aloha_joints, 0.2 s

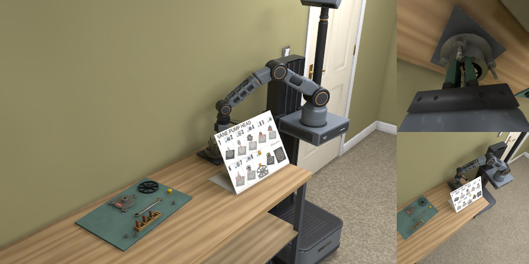R joints 112 50 77 0 53 21, -147 -514 100, 0 0 -100, 73 -69 0, 13. Torso joints 572. Base. Camera 1306 -1842 1097, -70 56 -43, 63 78 -2
[1.955, 0.871, 1.341, 0.003, 0.930, 0.370, 0.14, 0.572, 0.000, 0.000, 0.000]

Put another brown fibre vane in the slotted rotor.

[1.953, 0.828, 1.340, 0.003, 0.974, 0.372, 0.14, 0.572, 0.000, 0.000, 0.001]
